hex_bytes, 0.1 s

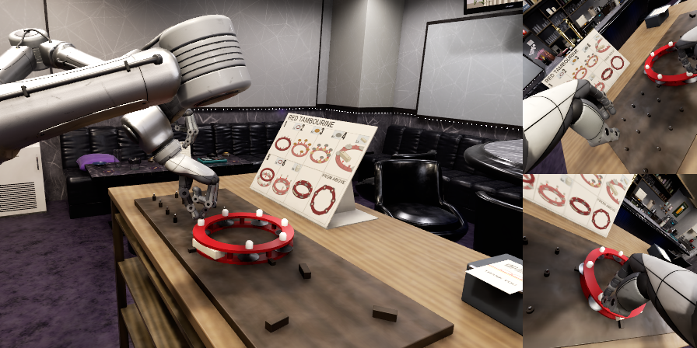R -129 300 831, 2 100 1, 99 -2 11, 0, tips 17 41 133, 19 54 133, 7 48 71, -11 45 63. L -231 181 1079, 0 100 0, -99 0 -11, 27, tips 15 -29 134, 25 -72 135, 6 -72 135, -11 -44 71. Camera 376, 1 24 97, 100 -3 0

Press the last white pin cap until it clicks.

8097FC804800800800FFF8008008008008008008008008008008008007FF800800800800800BD6800800800800800800800800800800800800
